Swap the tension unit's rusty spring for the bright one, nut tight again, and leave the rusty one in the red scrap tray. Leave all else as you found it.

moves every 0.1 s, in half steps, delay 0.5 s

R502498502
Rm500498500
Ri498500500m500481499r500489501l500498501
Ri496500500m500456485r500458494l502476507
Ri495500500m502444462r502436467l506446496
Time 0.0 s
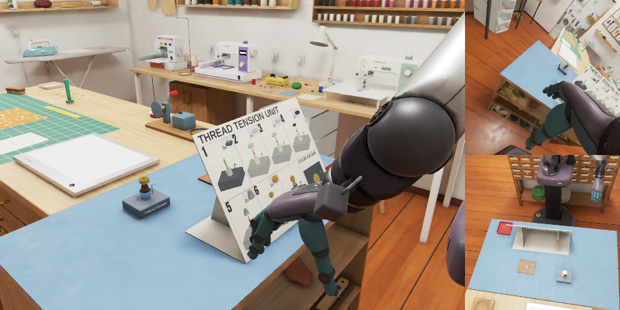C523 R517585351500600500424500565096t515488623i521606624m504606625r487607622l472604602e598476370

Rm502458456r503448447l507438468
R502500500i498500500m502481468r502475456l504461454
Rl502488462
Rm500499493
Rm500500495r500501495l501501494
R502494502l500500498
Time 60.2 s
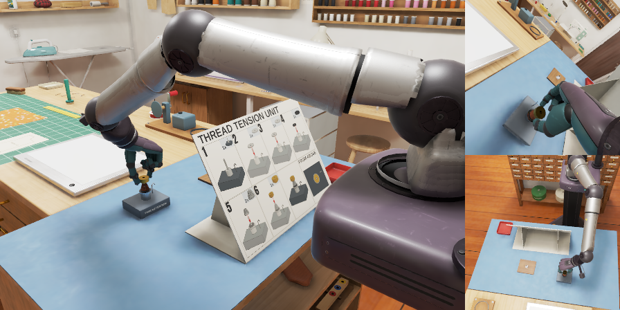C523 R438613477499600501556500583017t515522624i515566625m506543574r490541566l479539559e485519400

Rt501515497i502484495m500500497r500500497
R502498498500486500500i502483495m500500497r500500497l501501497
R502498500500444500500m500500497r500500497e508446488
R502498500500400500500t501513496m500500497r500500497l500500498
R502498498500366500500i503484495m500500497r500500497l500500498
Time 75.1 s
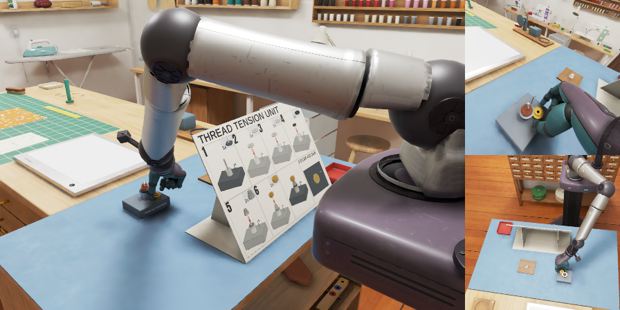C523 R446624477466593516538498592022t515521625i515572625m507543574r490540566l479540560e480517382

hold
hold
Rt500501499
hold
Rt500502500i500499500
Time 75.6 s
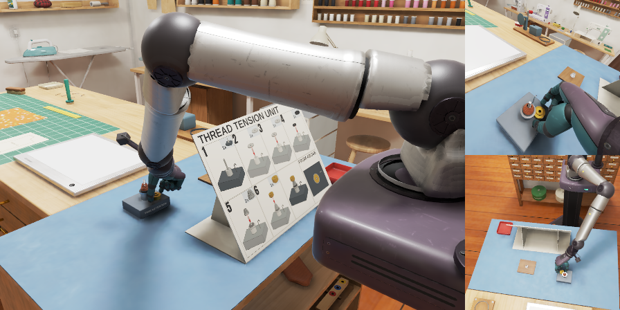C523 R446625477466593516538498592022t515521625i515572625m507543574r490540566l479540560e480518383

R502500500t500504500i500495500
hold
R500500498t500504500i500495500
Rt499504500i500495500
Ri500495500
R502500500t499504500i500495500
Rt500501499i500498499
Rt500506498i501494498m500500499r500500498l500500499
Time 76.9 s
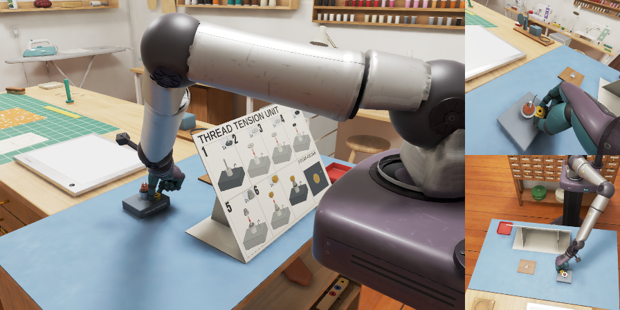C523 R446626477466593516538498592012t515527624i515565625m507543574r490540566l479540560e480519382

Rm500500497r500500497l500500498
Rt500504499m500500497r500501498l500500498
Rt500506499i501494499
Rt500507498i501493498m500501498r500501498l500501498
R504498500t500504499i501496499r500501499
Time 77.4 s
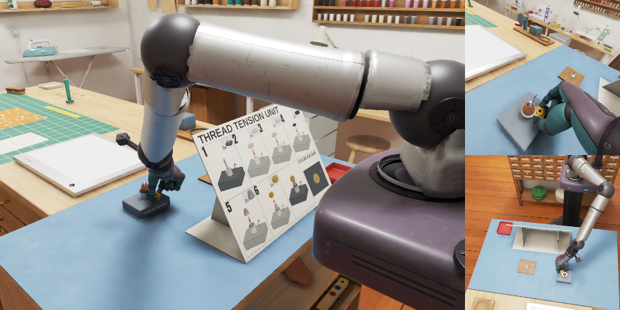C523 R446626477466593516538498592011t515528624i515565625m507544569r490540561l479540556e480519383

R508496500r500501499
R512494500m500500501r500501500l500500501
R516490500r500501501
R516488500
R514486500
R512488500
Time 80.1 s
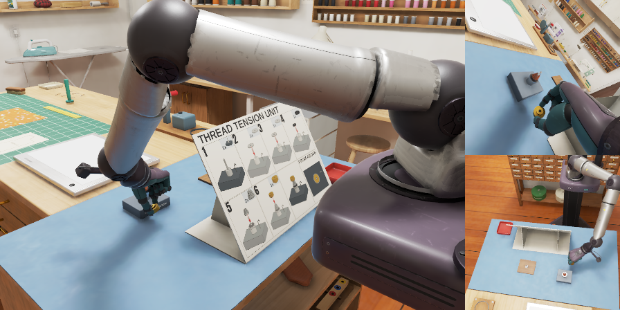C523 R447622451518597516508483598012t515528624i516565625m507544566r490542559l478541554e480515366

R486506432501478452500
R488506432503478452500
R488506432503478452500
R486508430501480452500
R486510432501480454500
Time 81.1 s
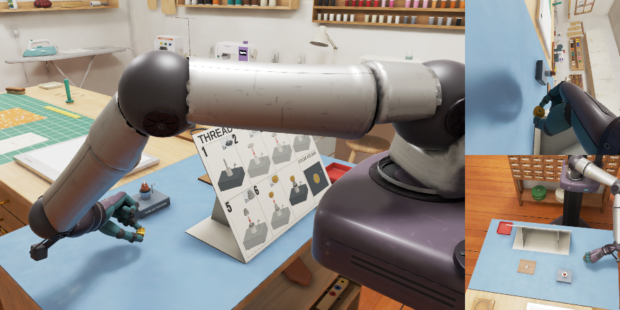C523 R443624426567568530469489594012t516528624i516565625m507544566r490542559l478541554e478529356

R485528448501486466500
R487524460501488474500
R491520470500492482500
R495512480
R500508488
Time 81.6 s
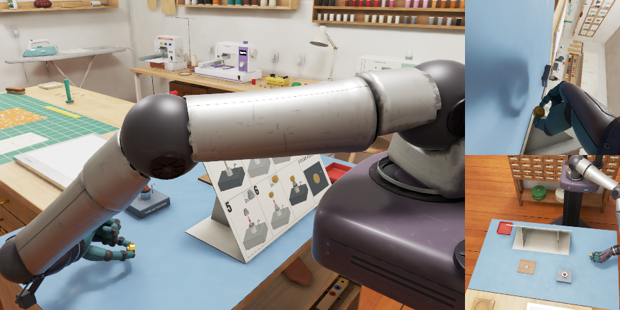C523 R440627414578548540456498590012t516528624i516565625m507544566r490542559l478541554e479542353

R500502494
hold
hold
hold
R504498500
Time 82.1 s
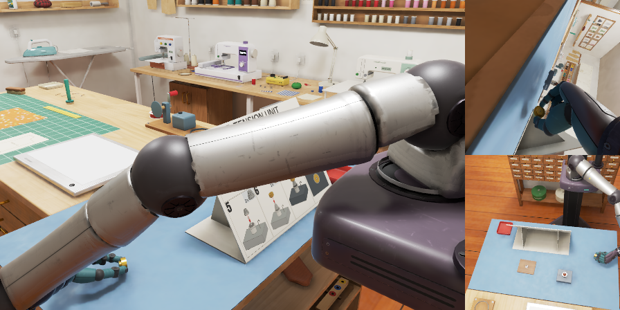C523 R438630408581538544451504587012t516528624i516565625m507544566r490542559l478541554e481552354

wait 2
R502502500
R502506500
R504508500
R504508500
R504506500
R504506500
hold
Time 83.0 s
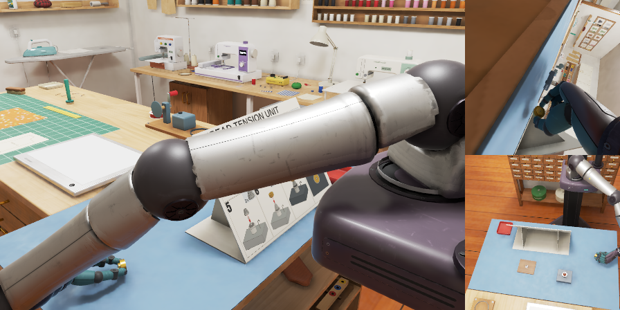C523 R438631408581538544451504587012t516528624i516565625m507544566r490542559l478541554e481554354

hold
hold
Rt500503499i500496499
Rt500501500i500499500
Rt500499500i500501500
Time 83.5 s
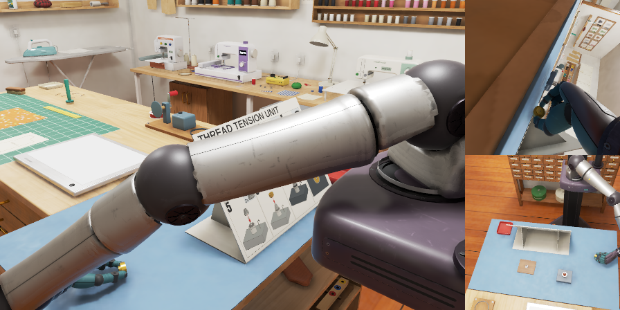C523 R438633408581538544451504587012t516528624i516565625m507544566r490542559l478541554e481556355

Rt500497500i500503500
Rt500495500i500505500
Rt500494500i500507500m500500502r500499503l500499502
Ri500505500m500499505r500499504l501498503
Rm499500506r500499504
Rm499499505r500499503l501499503
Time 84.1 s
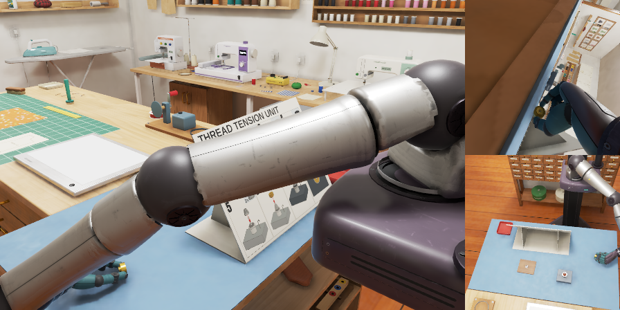C523 R438633408581538544451504587014t516526624i515567625m507544566r490542559l478541554e481556355

Rr500500502
R502498502500500502500m500500502r500500502
R504496502496500508500l500500501
R504494502492500518500
R506492502487500526500
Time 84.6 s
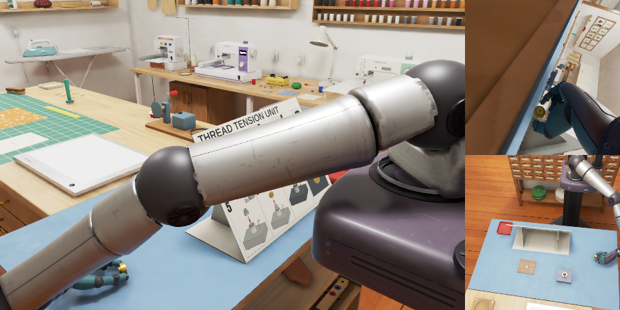C523 R438633408581538544451504587023t516521624i515573625m506544572r490541564l479539557e481556355

R508492500483500530500
R508492502481502535500
R510492502481502537500
R510490502479502539500
R510490502479500539500e504404496
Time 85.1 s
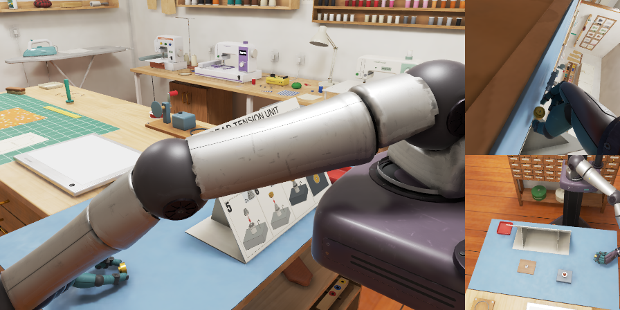C523 R438633408578544543450503587023t516520624i515573625m506544574r490541566l479539559e480550353

R510490504477500541500e508406496
R510490504477500543500
R512490504475502545500
R512490504475502545500
R514492504475502547500
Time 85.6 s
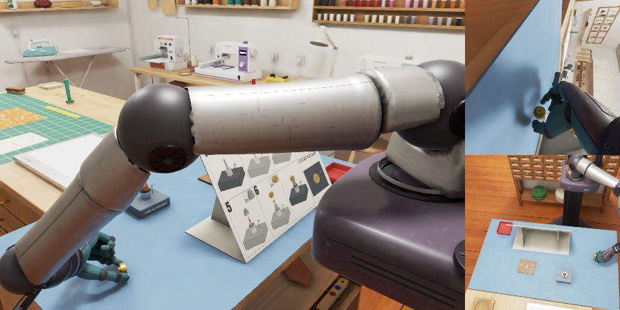C523 R438632408566567535450503587023t516520624i515573625m506544574r490541566l479539559e480531349

R514492504475502547500
R514492504475502547500
R514494504473500547500
R514494506473500547500
R514496504473500547500
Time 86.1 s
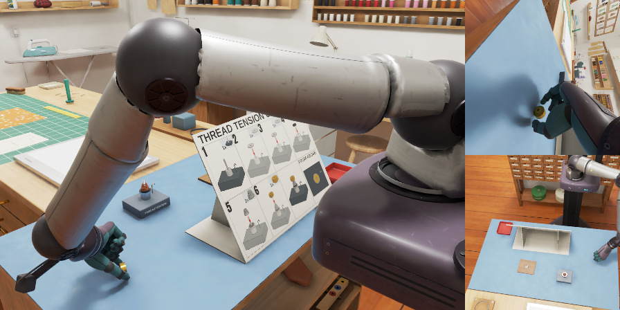C523 R439632409544587523450502587023t516520624i515573625m506544574r490541566l479539559e482516348

R514498506475502547500
R512498506475502547500
R512498506475502547500
R512498506475500545500
R512500504477500545500e495542480
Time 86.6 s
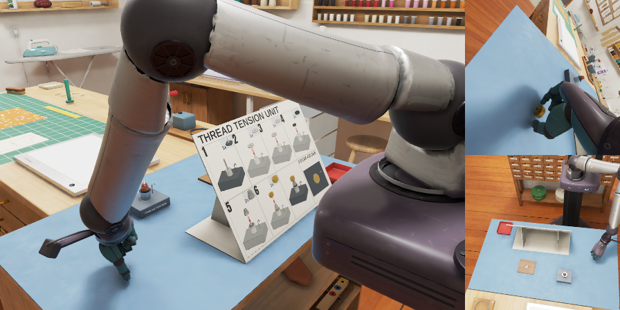C523 R440632409515599506450502586023t516520624i515573625m506544574r490541566l479539559e485508346

R512500504477500543500e494544484
R510500504479500541500
R510500504479500541500
R510500506479502539500
R510502506481502537500
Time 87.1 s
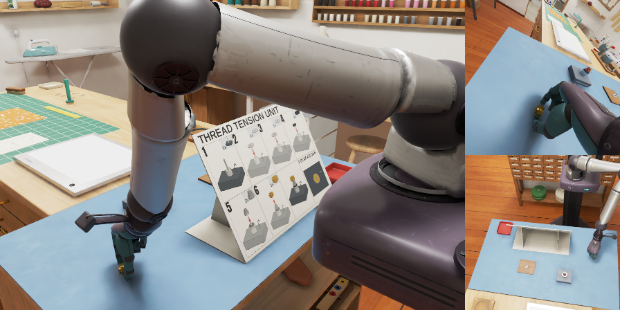C523 R441632409485598490450501587023t516520624i515573625m506544574r490541566l479539559e485512341

R508500504481502535500
R508502504485500530500
R508500502489500522500
hold
R504498500
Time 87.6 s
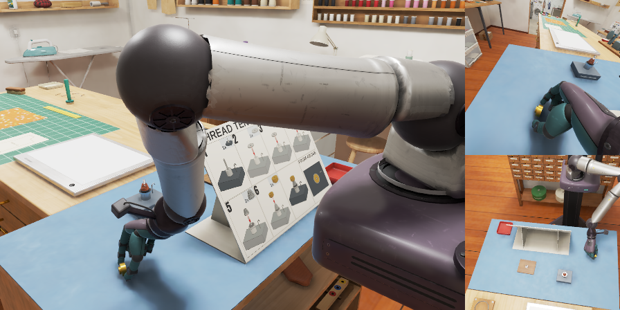C523 R441632409460589477451500587023t516520624i515573625m506544574r490541566l479539559e483520342

hold
hold
hold
R500498500500502500500t500504500i500495500
R498498500500506500500e502500492
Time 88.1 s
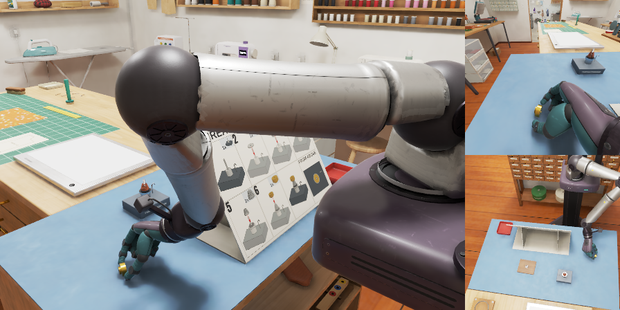C523 R442632409449581471451500587023t516520624i515573625m506544574r490541566l479539559e481525346

Re504504486
Rt499503501i499495500
R502500500i499495500
Rt500503500i500495500
Rt500505500i501494500
Rt500506500i500499500
Rt500504499i500496499
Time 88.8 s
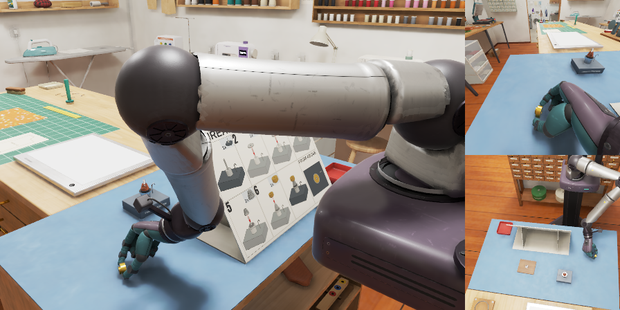C523 R441632409448581472453500588017t516524624i516569625m506544574r490541566l479539559e481525345

Rt501508497i501491497m500500498r500500498l500501499
Rt501512496i502485495m500500497r500500497l501500497
Rm500500497
Rt501513497i502487496m500500497r500500497l501501497
Rm500500497r500500497l501500497
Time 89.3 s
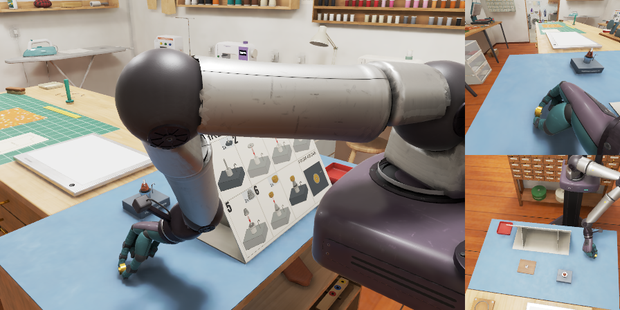C523 R441632409448581472453500588012t515527625i515565626m506544574r490541566l479539559e481525344

Rm500500497
R502496500502500496500m500500497r500500497l500500498
R502494500506500490500
R500492500510500482500m500500497r499501497l500501498
R498492498513500476500
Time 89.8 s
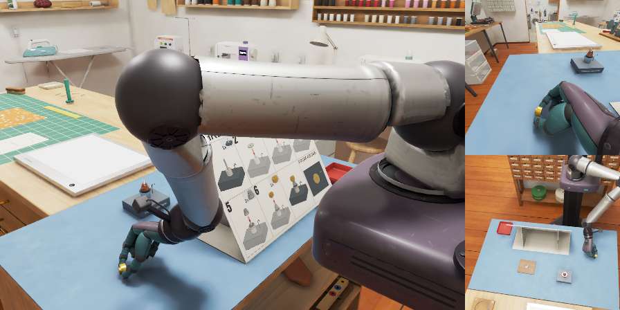C523 R441632409448581472453500588011t515527624i515563625m506544570r490541562l479539556e481525344

R496490498515500470500m500500497l500501499
R496490498519498467500
R496488498521498463500m500501498r500501499l500501499
R498488496521498461500
R496488496521500459500
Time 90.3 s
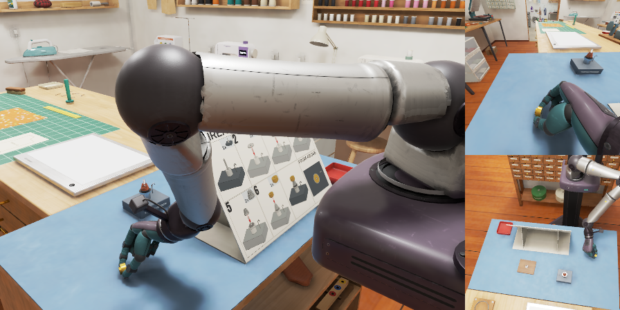C523 R441632409453584475453500588011t515527624i515563625m506544566r490541558l479540552e482522343

R496488496523500459500
R494488498525500457500
R494488496525500457500
R492492496525500455500
R492494498525498455500
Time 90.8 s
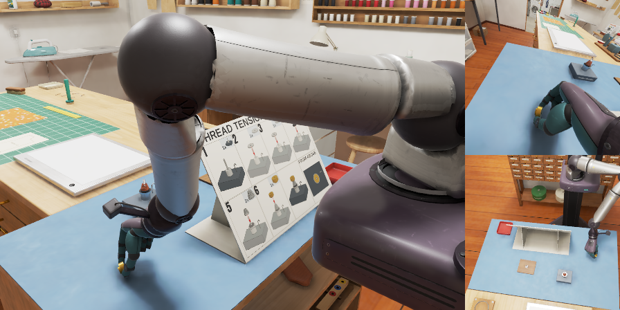C523 R441631409473595486452500588012t515527624i515563625m506545563r490542557l478541551e485514340

R492498498525498453500e491494532
R492500496525498453500e489508526
R494502496525500455500e485520526
R494506496525500455500
R496506496525500457500
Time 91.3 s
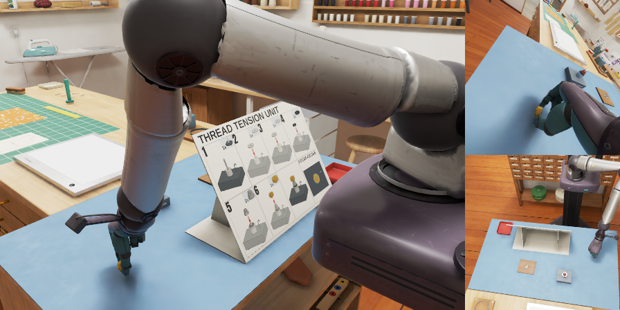C523 R440630409501600501452500588012t515527624i515563625m506545563r490542556l478541551e486508342

R496506496523500457500
R496506496523500457500
R496506496523500459500
R498508496521500459500
R500506496521500463500
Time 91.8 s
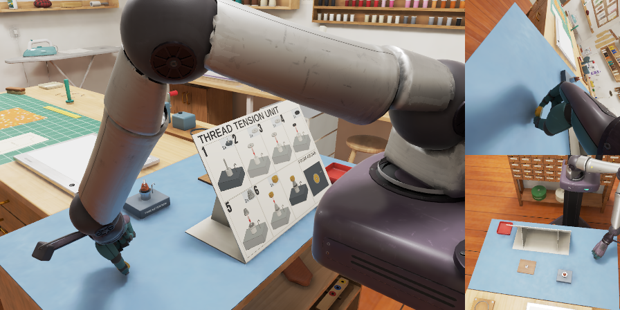C523 R439630409531594518451500587012t515527624i515563625m506545563r490542556l478541551e483511347

R500506498519500465500
R500506498517500468500
R500506498515500472500
R500504498511500478500
hold
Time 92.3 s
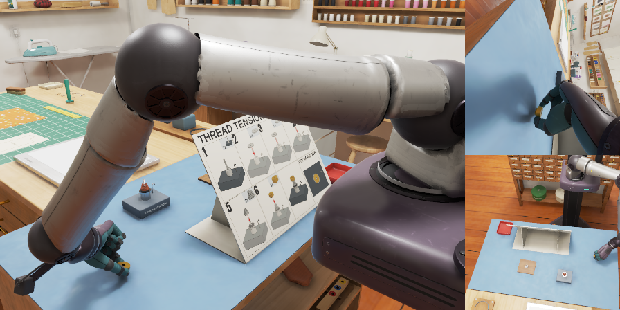C523 R439631409555578531451500587012t515527624i515563625m506545563r490542556l478541551e481523348

hold
hold
hold
hold
R504502500
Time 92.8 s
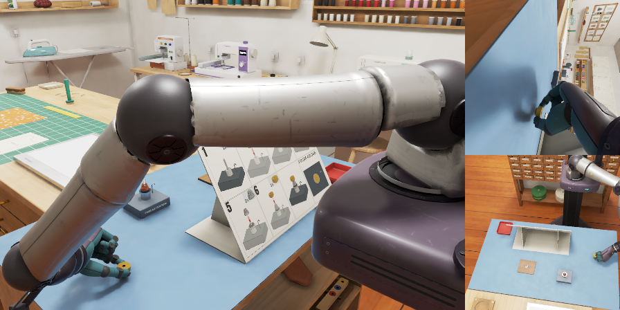C523 R439632409568562538451500587012t515527624i515563625m506545563r490542556l478541551e480535349

R502506500
R502508500
R502508502t501510498i501491498r500501499
R504506502t500503499i500497499r500501500
R504504500t500499500i500501500r500499500
Rt500496500i500503500r500499500
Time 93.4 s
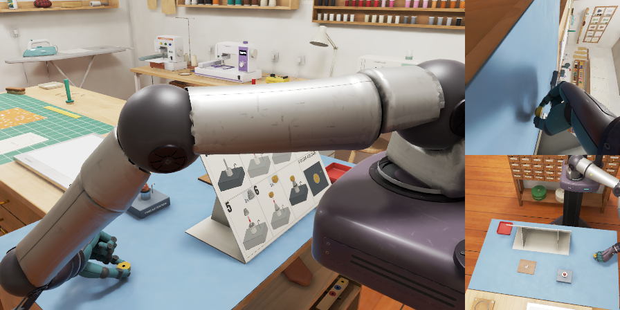C523 R439632409569561539451500587012t515527624i515563625m506545563r490542556l478541551e480536350

R502500500t500495500i500505500
Rt500492500i500509500m500498503r500500503l500500503
Rt500495500i500507500m500500506r500499504l500499503
Rm500500506r500499508l500498506
Rm500500506
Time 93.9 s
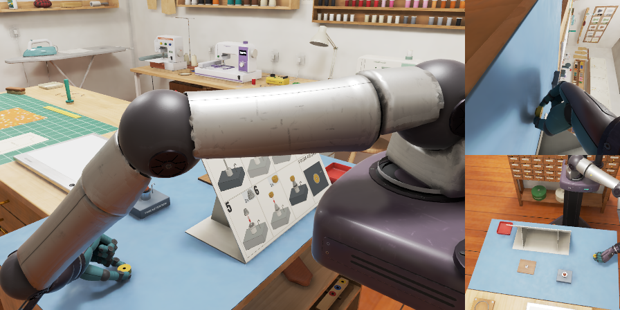C523 R439634409569561539451500587014t515526624i515565625m506545563r490542556l478541551e479537350

Rm500499505l500500503
Rm500499504r500500502l501500502
hold
Rt500501500r500500501
Rl500500501
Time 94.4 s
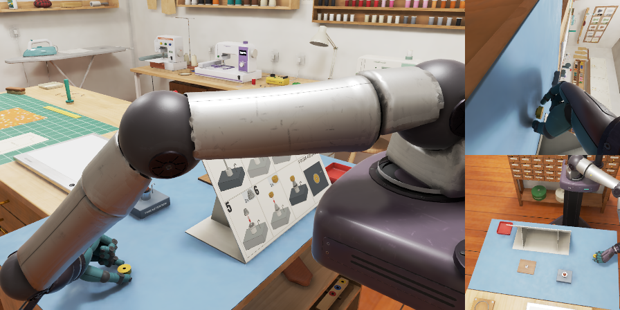C523 R439634409569561539451500587025t515519624i515574625m506545569r490540562l478540556e479537350

Rm500500501l500500501
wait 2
R504490500
R504480500
R502466500
R502454500
R504436504496502508500
R504418510492504518500
